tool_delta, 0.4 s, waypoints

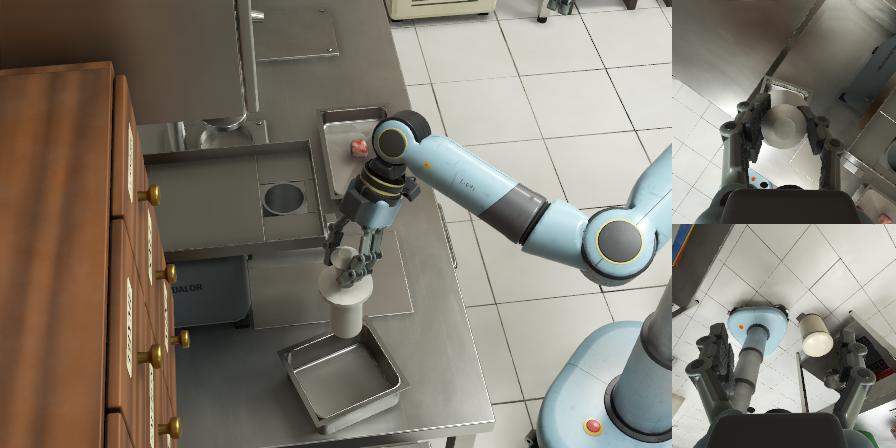R 506 1233 1669, 0 100 0, 61 0 79, 104. L 12 1129 862, -37 87 -33, -66 1 75, 34. Camera 2333, 0 76 64, 100 -1 0

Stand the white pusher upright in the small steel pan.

R501500604500500500500 L438497610501500497490
